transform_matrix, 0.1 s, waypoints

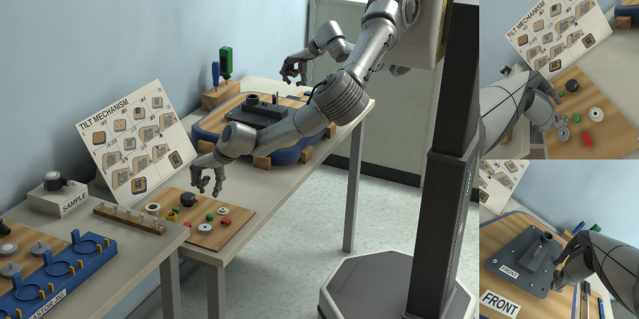R 486 -80 190, 6 3 -100, 100 1 6, 8, tips 17 34 123, 18 68 124, 7 47 80, -11 43 71. L 447 574 100, 0 0 -100, -100 -1 0, 15, tips 15 -29 134, 16 -72 135, 7 -47 80, -11 -43 71. Base. Camera -458 1999 1116, 43 -77 -48, -87 -49 0
right matrix: -0.012 0.998 0.060 0.486 0.999 0.010 0.035 -0.080 0.034 0.061 -0.998 0.190; gripper: 0.008; thumb: 0.017 0.034 0.123; index: 0.018 0.068 0.124; middle: 0.007 0.047 0.080; ring: -0.011 0.043 0.071
left matrix: 0.005 -1.000 -0.002 0.447 -1.000 -0.005 0.000 0.574 0.000 0.002 -1.000 0.100; gripper: 0.015; thumb: 0.015 -0.029 0.134; index: 0.016 -0.072 0.135; middle: 0.007 -0.047 0.080; ring: -0.011 -0.043 0.071
base: 0.000 0.000 0.000

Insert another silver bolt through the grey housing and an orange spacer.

right matrix: -0.010 0.997 0.079 0.492 0.999 0.007 0.040 -0.133 0.039 0.079 -0.996 0.176; ring: -0.011 0.044 0.071
left matrix: 0.005 -1.000 0.004 0.447 -1.000 -0.005 -0.002 0.573 0.002 -0.004 -1.000 0.100; index: 0.017 -0.072 0.135; middle: 0.006 -0.047 0.080; ring: -0.011 -0.043 0.072
